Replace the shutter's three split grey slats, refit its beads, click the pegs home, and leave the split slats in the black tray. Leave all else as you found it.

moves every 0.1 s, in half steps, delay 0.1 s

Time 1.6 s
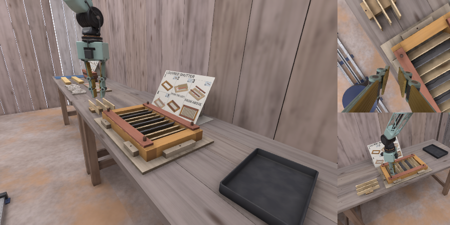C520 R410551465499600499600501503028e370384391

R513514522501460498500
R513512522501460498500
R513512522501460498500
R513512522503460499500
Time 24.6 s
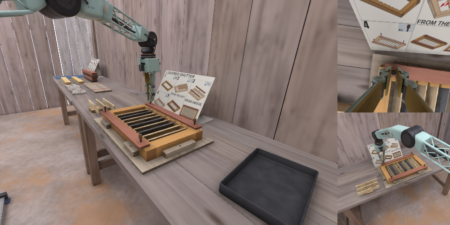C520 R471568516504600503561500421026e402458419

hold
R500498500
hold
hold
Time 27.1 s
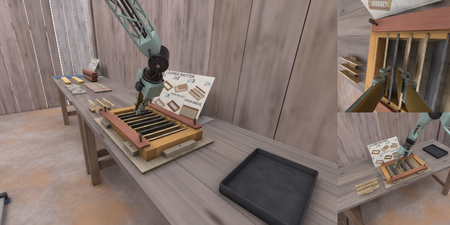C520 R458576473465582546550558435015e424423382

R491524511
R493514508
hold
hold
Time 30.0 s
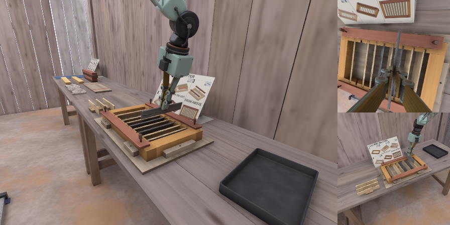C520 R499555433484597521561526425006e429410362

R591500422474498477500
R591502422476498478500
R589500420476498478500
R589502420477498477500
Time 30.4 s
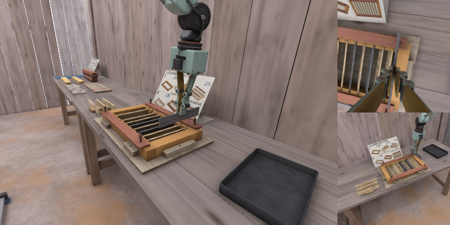C520 R520555414498600503565504424006e432412359

R589502420475498476500
R590502423474498477500
R590502423474498477500
R591502422474498477500
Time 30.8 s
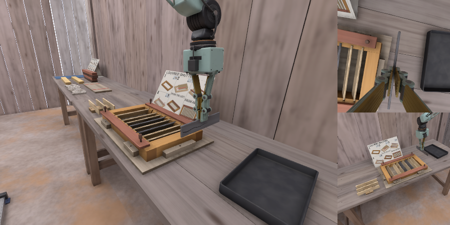C520 R537555400510599490565486426006e437417357

R589500420475498476500
R589500420475498476500
R588500422475498476500
R588504422477498477500
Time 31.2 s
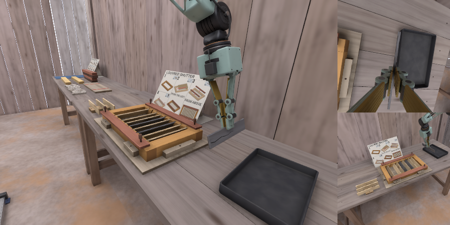C520 R555555383523594475563466430006e442423355

R586520426477498479500
R575534433482498483500
R554544456488498486500
R529538475
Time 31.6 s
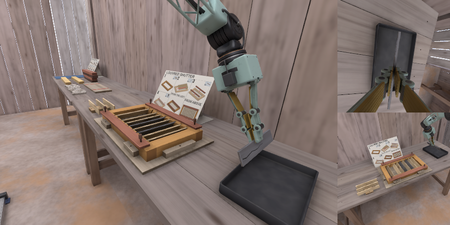C520 R570561369531588464559453435006e448434353

R512520491
hold
hold
hold
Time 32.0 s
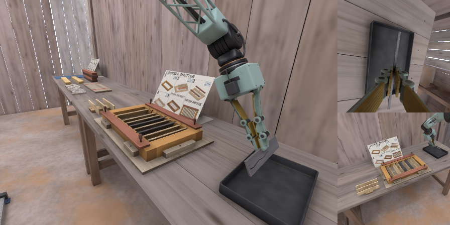C520 R572563368534587464559450436006e449435353

R500516500
R500532500
R500554500
R500568500
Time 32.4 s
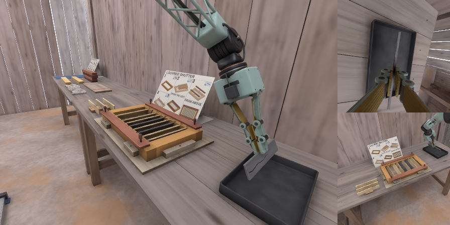C520 R571570368533587463559451436006e450439354

R500568500
R500558500
R499538502
R499526502500498500520
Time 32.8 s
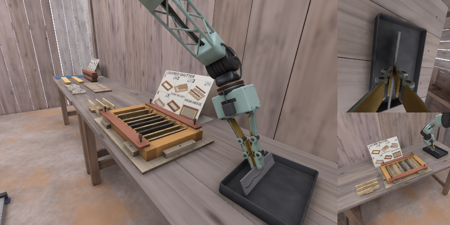C520 R571582368534587463559450436006e452447355

hold
hold
hold
R501502498
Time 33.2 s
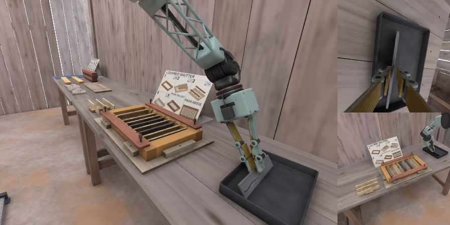C520 R571583368534587463559450437026e452447356

hold
hold
hold
R494484506
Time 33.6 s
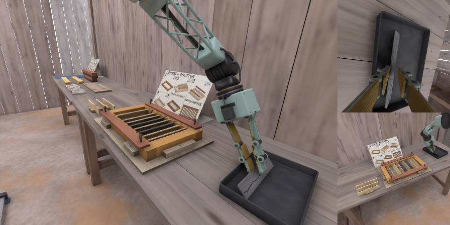C520 R571583368534587463559450437026e453448355

R487468513
R477438523
R466420529
R458406535503502502500
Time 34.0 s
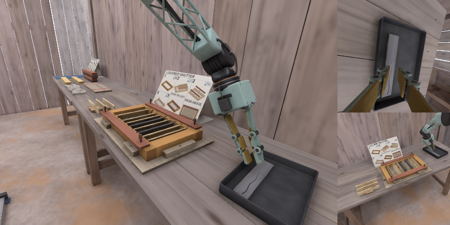C520 R566570373535587464559450437026e448438357

R450410540506502506500
R437438551512502514500
R423466563518502520488
R414486570524504526500
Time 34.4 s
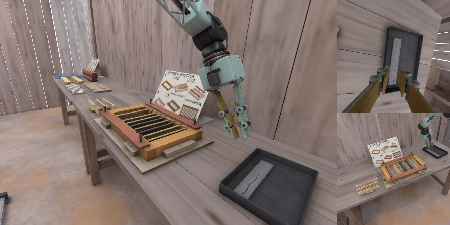C520 R554558382529591471561459433026e440422358

R412496573528504528500
R412502573531504530500
R410502572531504530500
R410500572531504530500
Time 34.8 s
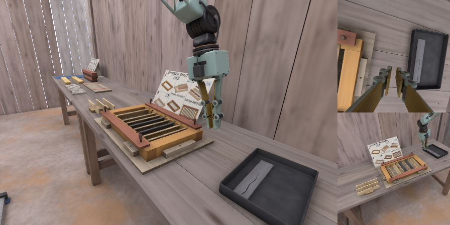C520 R536557398513598488565482426014e436416358

R410502572531504530500
R412500573534502529500
R410500572534502529500
R412502573534502529500
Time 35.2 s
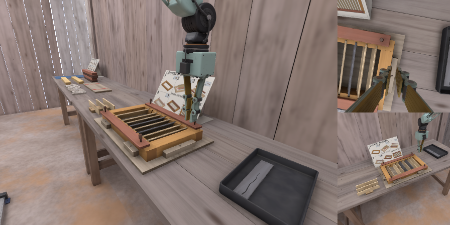C520 R517557413496600508564509424014e433411357

R411502575533502531500
R412500573533504531500
R410500572534504529500
R412502573534502529500
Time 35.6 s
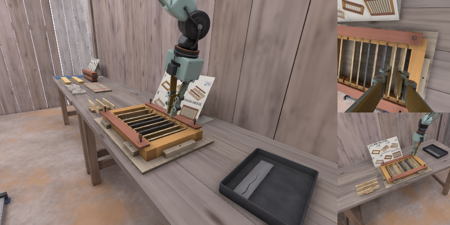C520 R499558428479594528558535427014e433410357

R414508570532502528500
R423534566526502523500
R432556555520502517500
R450568540513500513500
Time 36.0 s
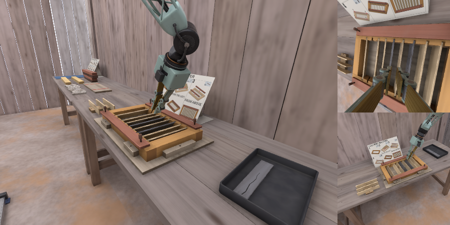C520 R481566443467584544551555434014e434415360

R470564527
R483548518
R485538517
R486532515
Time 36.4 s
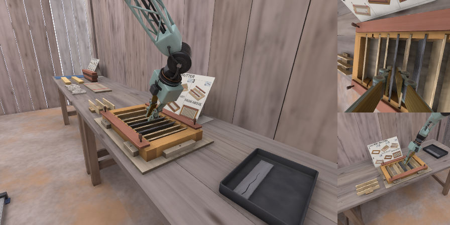C520 R478574447465582545550557435014e436422364

R486532515
R488528516
R490522513
R495514509
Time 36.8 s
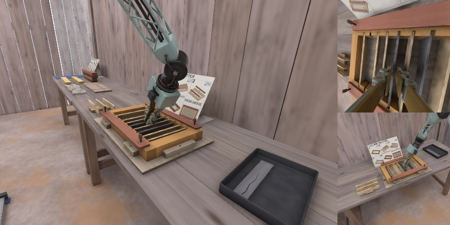C520 R475580450465582545550558435014e436426367

hold
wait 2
R500500500500500500486
hold
hold
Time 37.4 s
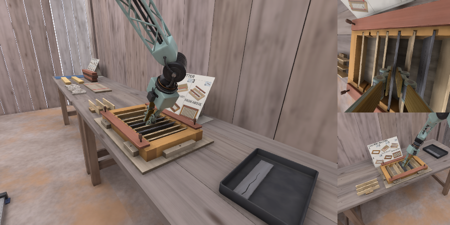C520 R475581450465582546550558435014e436426368

hold
hold
hold
R503494495
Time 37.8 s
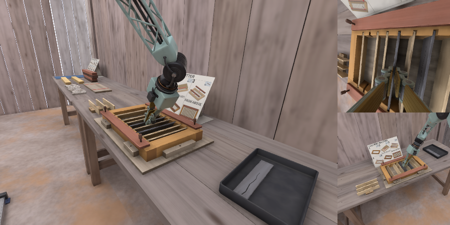C520 R475581450465582546550558435006e436426368

R507480488
R515464479
R520454475
R524446472
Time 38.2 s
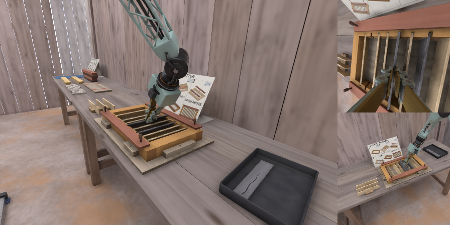C520 R478573446465582546550558435006e436422364

R524440472
R533432468498500499500
R544424461495498497500
R560434450488498493500
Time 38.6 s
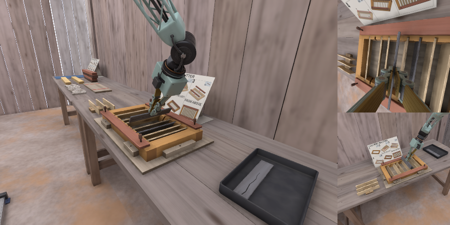C520 R485560439466583545551556434006e435414357

R575460440482498487500
R585486432478498482500
R589500429476498478500
R590502428474498477500
